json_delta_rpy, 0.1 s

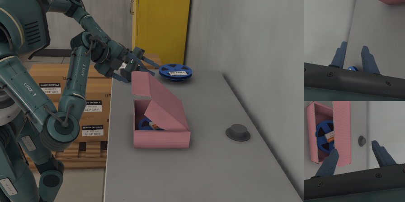R 438 -28 284, 72 39 -58, 56 18 81, 72. L 554 281 156, 91 -21 -37, -37 1 -93, 32. Base. Camera 400 -1088 743, 10 87 -48, 100 -8 5

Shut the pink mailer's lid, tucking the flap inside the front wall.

{"right": {"position": {"x": 9.9, "y": 7.2, "z": 2.3}, "rotation": {"roll": -2.0, "pitch": 5.9, "yaw": -3.3}}}
